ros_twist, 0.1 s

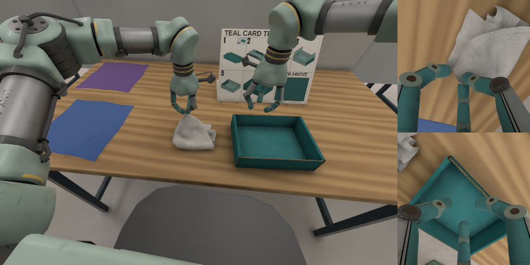R 548 -128 941, 0 0 -100, 35 -94 0, 39, tips 0 -28 147, 24 14 146, -24 14 147. L 537 123 893, 0 0 -100, -62 -79 0, 16, tips 0 6 145, 26 -15 147, -10 -6 146. Base. Head 9 49. Camera 104 12 1278, 65 10 -75, 15 -99 0

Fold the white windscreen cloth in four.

right_twist: {linear: {x: 0.002, y: 0.049, z: -0.020}, angular: {x: 0.00, y: 0.01, z: 0.10}}
right_gripper: {position: 0.040}
right_thumb: {thumb_x: 0.000, thumb_y: 0.000, thumb_z: 0.000}
right_index: {index_x: 0.000, index_y: 0.000, index_z: 0.000}
right_middle: {middle_x: 0.000, middle_y: 0.000, middle_z: 0.000}
left_twist: {linear: {x: -0.032, y: 0.012, z: 0.011}, angular: {x: -0.17, y: -0.03, z: 0.00}}
left_gripper: {position: 0.001}
left_thumb: {thumb_x: 0.000, thumb_y: 0.000, thumb_z: 0.000}
left_index: {index_x: 0.000, index_y: 0.000, index_z: 0.000}
left_middle: {middle_x: 0.000, middle_y: 0.000, middle_z: 0.000}
cmd_vel: {linear: {x: 0.000, y: 0.000}, angular: {z: 0.00}}
head: {pan: 0.00, tilt: 0.00}
